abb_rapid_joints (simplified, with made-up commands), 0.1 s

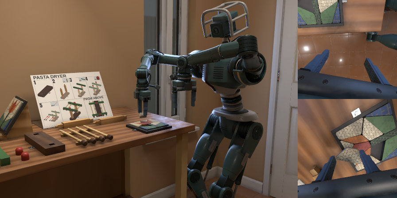R joints 100 16 -112 74 -75 75 59, 533 -71 70, -1 -1 -100, 7 100 -1, 61. L joints 116 37 -115 112 -73 75 -26, 410 136 133, -1 1 -100, -100 9 1, 90. Torso joints 392. Base. Camera 1240 1273 405, -48 -86 -17, -87 48 0
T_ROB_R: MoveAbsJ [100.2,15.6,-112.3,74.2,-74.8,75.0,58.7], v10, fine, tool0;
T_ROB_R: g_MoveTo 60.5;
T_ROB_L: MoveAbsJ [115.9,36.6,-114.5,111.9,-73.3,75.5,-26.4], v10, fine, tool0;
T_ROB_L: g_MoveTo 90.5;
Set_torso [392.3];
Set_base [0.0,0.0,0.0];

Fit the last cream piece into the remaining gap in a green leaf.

T_ROB_R: MoveAbsJ [99.3,13.7,-111.2,71.8,-75.3,75.8,48.5], v100, fine, tool0;
T_ROB_R: g_MoveTo 50.6;
